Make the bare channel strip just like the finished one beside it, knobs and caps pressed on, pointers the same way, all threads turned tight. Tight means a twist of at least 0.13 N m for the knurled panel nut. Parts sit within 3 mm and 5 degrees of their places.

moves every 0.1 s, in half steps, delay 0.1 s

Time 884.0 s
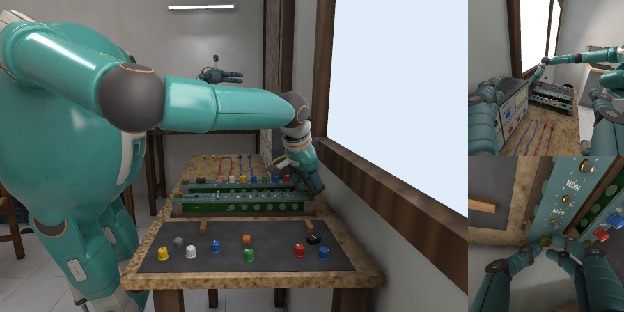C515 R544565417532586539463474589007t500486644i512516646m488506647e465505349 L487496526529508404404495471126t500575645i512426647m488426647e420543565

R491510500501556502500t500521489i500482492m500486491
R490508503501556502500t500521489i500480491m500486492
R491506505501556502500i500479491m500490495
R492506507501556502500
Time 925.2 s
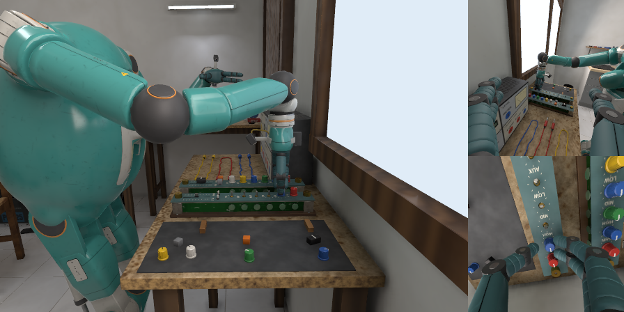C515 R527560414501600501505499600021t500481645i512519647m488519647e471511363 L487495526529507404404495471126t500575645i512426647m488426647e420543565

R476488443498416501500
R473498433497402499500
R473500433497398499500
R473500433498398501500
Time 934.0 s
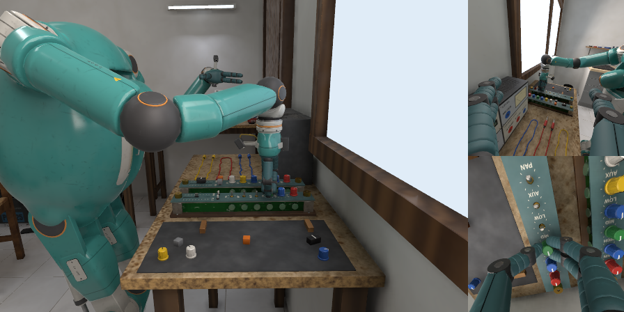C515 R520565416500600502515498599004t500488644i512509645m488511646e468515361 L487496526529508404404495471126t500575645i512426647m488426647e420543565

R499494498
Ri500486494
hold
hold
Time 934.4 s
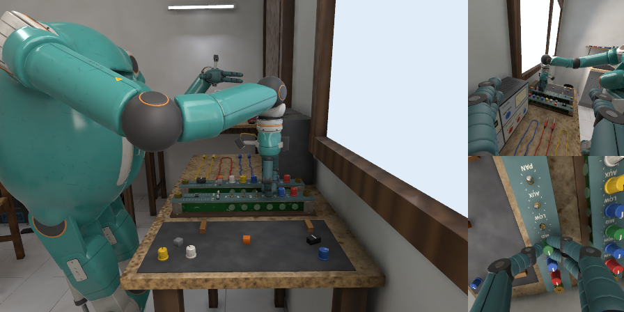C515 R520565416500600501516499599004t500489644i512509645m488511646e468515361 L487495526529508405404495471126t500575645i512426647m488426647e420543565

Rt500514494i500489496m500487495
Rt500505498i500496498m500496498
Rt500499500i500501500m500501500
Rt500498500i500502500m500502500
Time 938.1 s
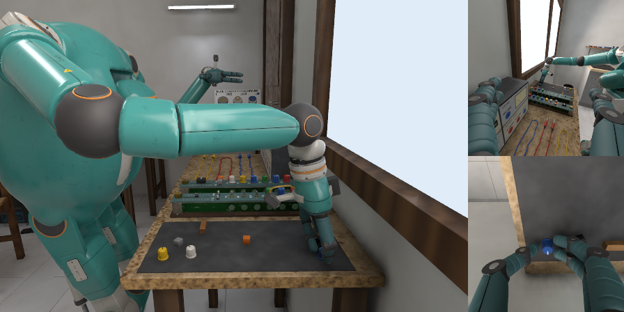C515 R539575367521598502492500600021t500481645i512519646m488519646e456512341 L487495526529508404404495471126t500575645i512426647m488426647e420543565

Rt500505500i500496500m500496500
hold
Rt500505500m500496500
Rt500505500i500496500m500496500
Rt500505500i500496500m500496500
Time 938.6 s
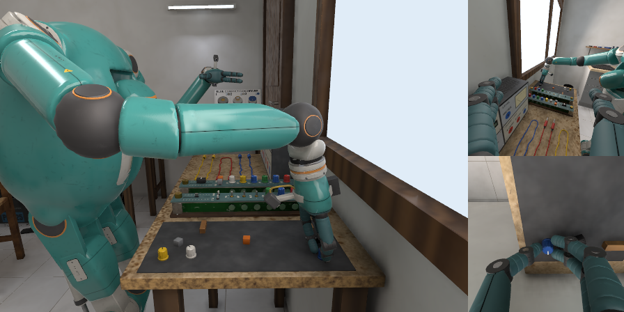C515 R539575367521598502492500600011t500486646i512515646m488515646e456512341 L487496526529508404404495471126t500575645i512426647m488426647e420543565

Rt500499500m500501500
Rt500499500i500496501
Ri500496501
Ri500495500
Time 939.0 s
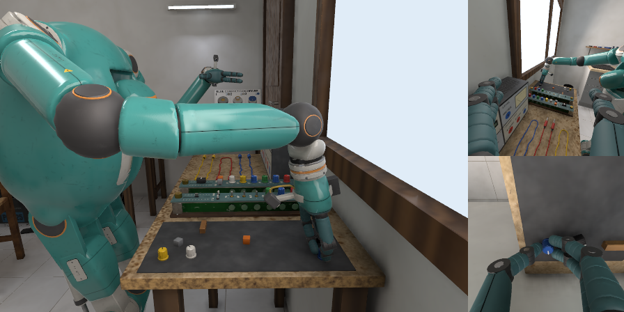C515 R539575367521598502492500600010t500486646i512512647m488516647e456512341 L487495526529508404404495471126t500575645i512426647m488426647e420543565

Ri500494500
Rt500501499i500496499
Rt500505498i500496498m500497499
R501502497498500501500t500508497i500494497m500495498
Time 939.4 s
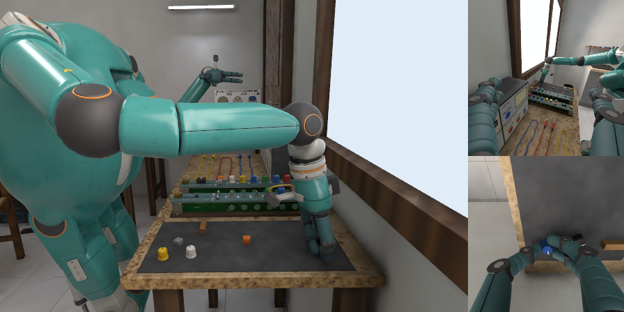C515 R539575367521598502492500600008t500487645i512509647m488516646e456512341 L487496526529508404404495471126t500575645i512426647m488426647e420543565

Rt500508497i500494497m500494498
R500488500t500506498i500495498m500496499
R500464500t500505498m500495499
R498434505t500504499i500497499m500496499
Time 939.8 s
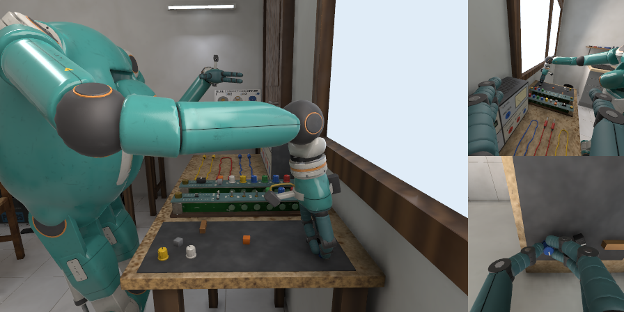C515 R539573366520598501492500600006t500489645i512508646m488515646e456512341 L487496526529508404404495471126t500575645i512426647m488426647e420543565

R495412512
R484422534
R467456561501502502500
R454484584501504502500
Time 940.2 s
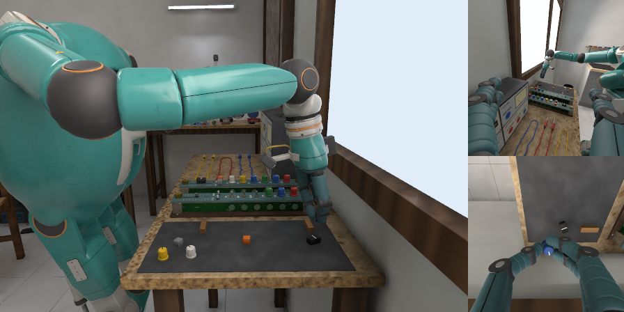C515 R537557372521598501492501600006t500488645i512508646m488515646e457505339 L487495526529507404404495471126t500575645i512426647m488426647e420543565

R449496591
R450500593
R450502593501502502500
R451502590
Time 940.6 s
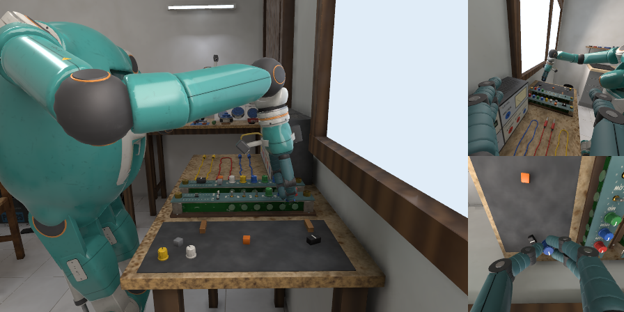C515 R526556391521598500494501600006t500488645i512508646m488515646e458508340 L487496526529508404404495471126t500575645i512426647m488426647e420543565

R451500590500502500500
R453502586500502500500
R458506577503502501500
R469516556501502502500
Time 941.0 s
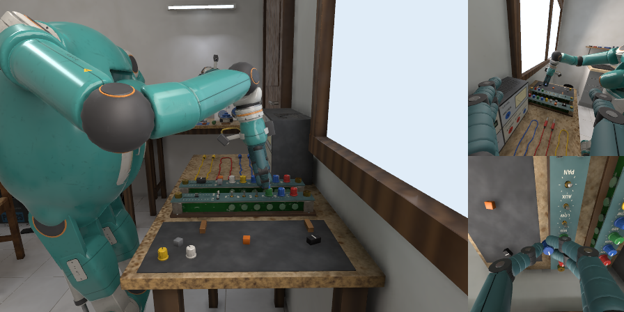C515 R514556412521598501496500600006t500488645i512508646m488515646e462513349 L487495526529508404404495471126t500575645i512426647m488426647e420543565

R482526530
R495524512
hold
hold
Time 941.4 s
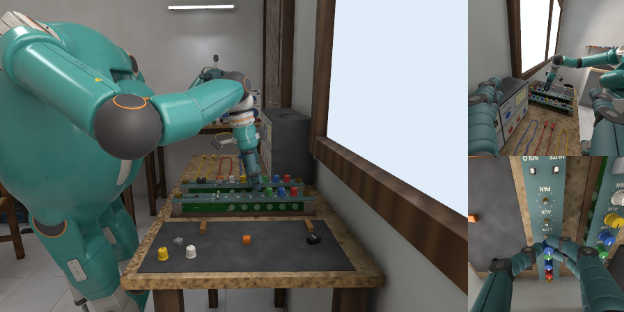C515 R512561416520598500497500600006t500488645i512508646m488515646e463516352 L487495526529508404404495471126t500575645i512426647m488426647e420543565

R499500498
hold
R500500500502510499500t500508496i500495498m500493497
R499500498502526499500t500513494i500491496m500489496
R497504499502526499500t500514494i500490496m500488496
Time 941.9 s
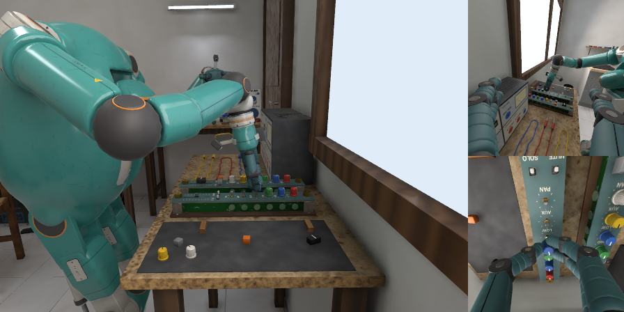C515 R512561416520598500503500600005t500489645i512508646m488515646e462517352 L487495526529508404404495471126t500575645i512426647m488426647e420543565

R498506501502514499500t500513494
R500508500m500487495
R500510500t500513494i500496499m500484494
R500512500i500498500m500483493
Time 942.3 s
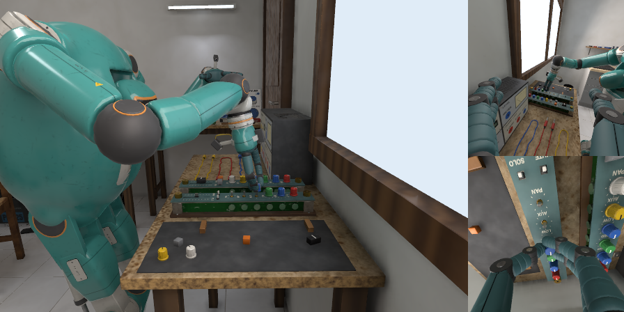C515 R511562416521598499512499599000t500491644i512502644m488516647e462518353 L487495526529508404404495471126t500575645i512426647m488426647e420543565

R502512499t500514493m500482492
R502510499m500481492
Rt500516492i500499500m500479491
Rt500517491i500499500m500478490
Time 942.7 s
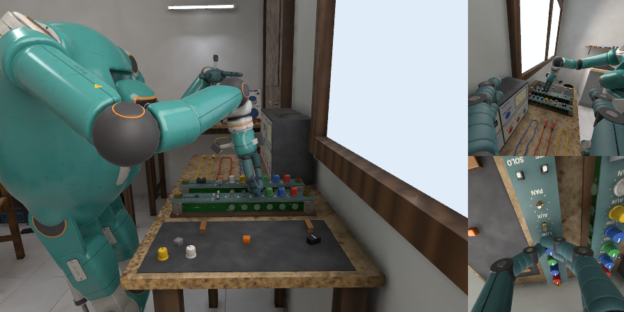C515 R511564416521598499512499599000t500492644i512499643m488516647e461519353 L486495526529508404404495471126t500575645i512426647m488426647e420543565

hold
Rm500477490
R503502501500496500500
R503502501500488500500
R503502501500486500500
